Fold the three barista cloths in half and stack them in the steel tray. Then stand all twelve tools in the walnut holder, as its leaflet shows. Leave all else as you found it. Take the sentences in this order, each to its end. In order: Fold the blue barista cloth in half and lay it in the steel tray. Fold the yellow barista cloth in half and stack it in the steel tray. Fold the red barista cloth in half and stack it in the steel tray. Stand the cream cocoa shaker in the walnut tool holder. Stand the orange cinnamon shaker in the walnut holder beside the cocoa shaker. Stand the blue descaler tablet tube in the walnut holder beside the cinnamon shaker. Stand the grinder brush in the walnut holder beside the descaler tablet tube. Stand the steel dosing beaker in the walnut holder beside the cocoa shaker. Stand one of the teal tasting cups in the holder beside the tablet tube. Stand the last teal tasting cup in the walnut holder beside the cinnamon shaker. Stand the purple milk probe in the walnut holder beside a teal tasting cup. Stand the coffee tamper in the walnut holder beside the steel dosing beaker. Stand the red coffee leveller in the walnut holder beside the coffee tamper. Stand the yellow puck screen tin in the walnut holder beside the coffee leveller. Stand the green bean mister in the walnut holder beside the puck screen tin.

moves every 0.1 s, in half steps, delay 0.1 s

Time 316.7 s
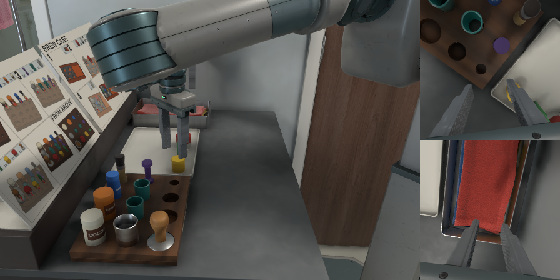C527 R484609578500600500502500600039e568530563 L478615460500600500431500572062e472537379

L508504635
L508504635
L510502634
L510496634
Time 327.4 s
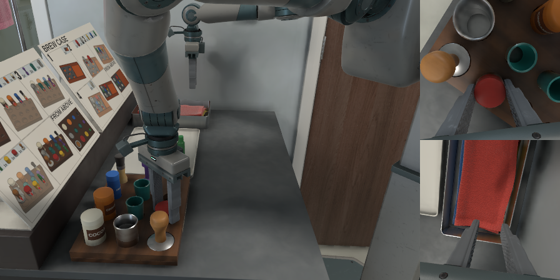C527 R484610578500600500502500600039e568531563 L476633412500600500431500573051e482498360

L504496500
hold
L504498500500500500513
hold
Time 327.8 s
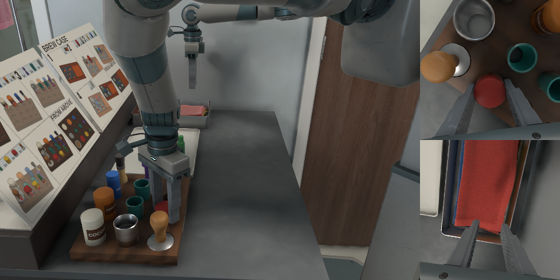C527 R484609578500600500502500600039e568530564 L476633412500600500431500573053e482498360

hold
hold
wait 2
L502482499
L502464504
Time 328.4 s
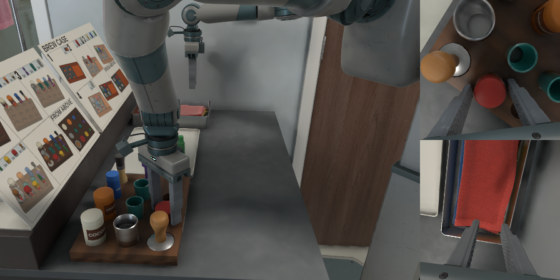C527 R484610578500600500502500600039e568530563 L476633411500600500431500573064e482498360

L502446515
L506440536501500502497
L507456567
L508476596
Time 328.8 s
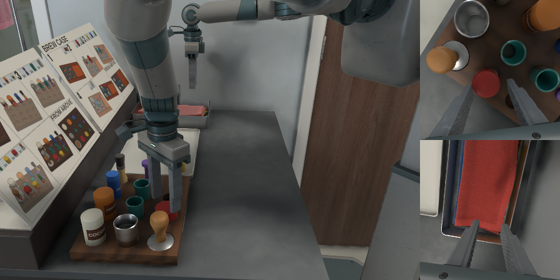C527 R484609578500600500502500600039e568530563 L476624416500600500431500572061e483494359

L507494617
L507500624
L508502626
L508502626500500500497
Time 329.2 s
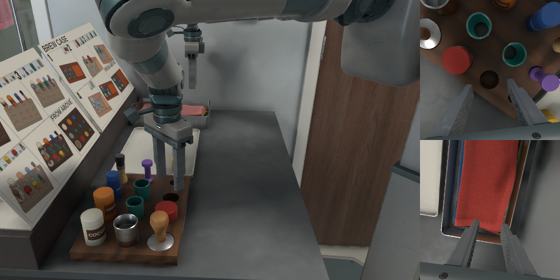C527 R484610578500600500502500600039e568530563 L477624436500600500431500573061e478512364

L508502626
L507502624
L507502620
L507500612
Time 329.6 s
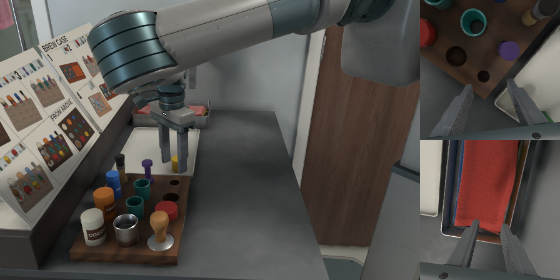C527 R484609578500600500502500600039e568530564 L477625457501600500431500573057e473533376

L507500599
L507502583501500502497
L505508559
L504514537
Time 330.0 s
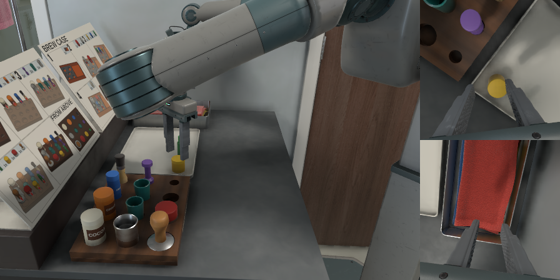C527 R484610578500600500502500600039e568530564 L478626472500600500431500573055e471546388

L502514517
hold
hold
hold
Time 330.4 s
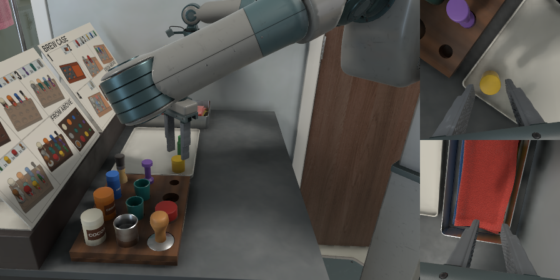C527 R484609578500600500502500600039e568530564 L478628474500600500431500572055e471548390

hold
L503500501
L503504501
L503508501
L502512499
L502512499
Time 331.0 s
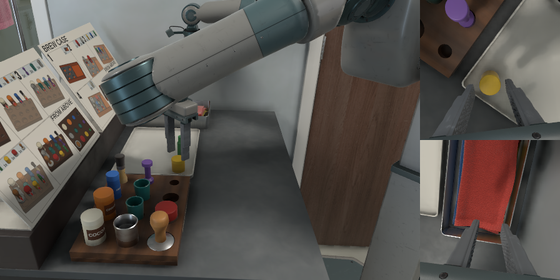C527 R484609578500600500502500600039e568530564 L478629474500600500431500573055e471549390

L502512499e498502505
L502512499
L502512499
L503512501
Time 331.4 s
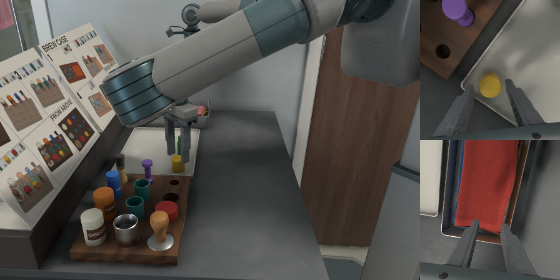C527 R484610578500600500502500600039e568530564 L478631474500600500431500573055e471549390

L504512500
L503512501
L502512499
L502514499
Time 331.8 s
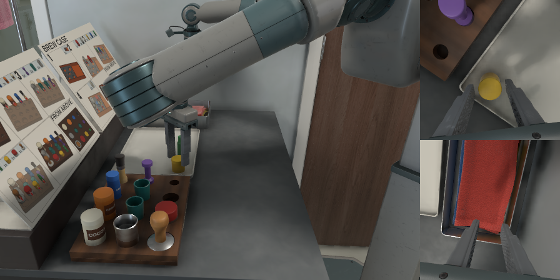C527 R484609578500600500502500600039e568530564 L478634474500600500431500573055e472551391

L502512499
hold
hold
hold
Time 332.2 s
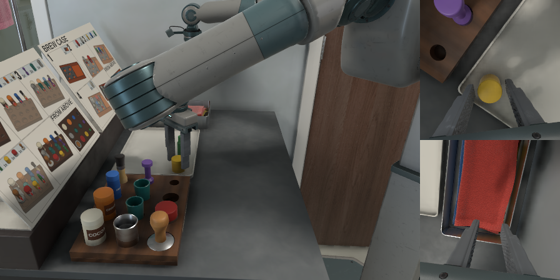C527 R484609578500600500502500600039e568530564 L478636474500600500431500572055e472551391

L504498500500502500495
hold
L502498499500500500495
hold
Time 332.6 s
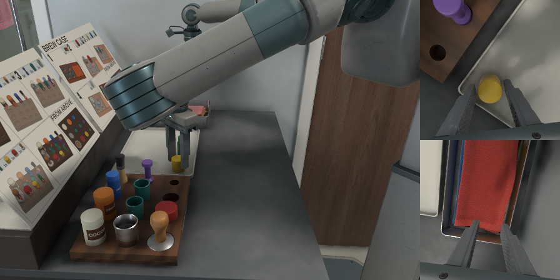C527 R484609578500600500502500600039e568530564 L478636474500600500432500573045e472551391

L502496499500500500495
hold
L503498501500500500495
L503498501
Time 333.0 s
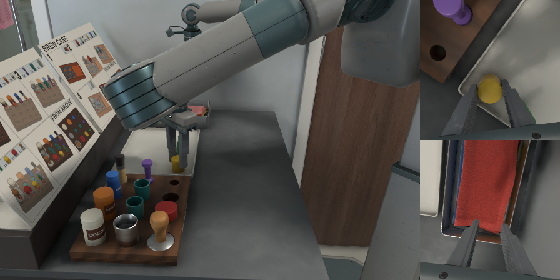C527 R484609578500600500502500600039e568530564 L478636474500600500431500573040e472551391

L503498501500500500495
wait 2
L502482499
L502464499
L501438497
L503424489498500501500
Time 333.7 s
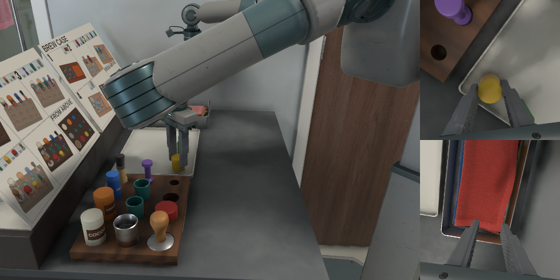C527 R484610578500600500502500600039e568530564 L478633474500600500432500573040e471549390

L504430461
L501448427
L499470400
L499486386
